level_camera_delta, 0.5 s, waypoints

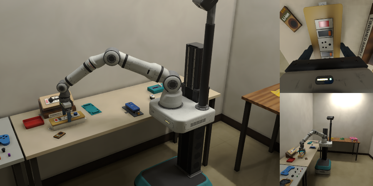R -493 885 1580, -1 100 -1, -53 0 85, 93. Base. Camera 1697, 0 41 91, 100 1 0

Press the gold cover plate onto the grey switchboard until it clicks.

R501490500500500499517 B500500500
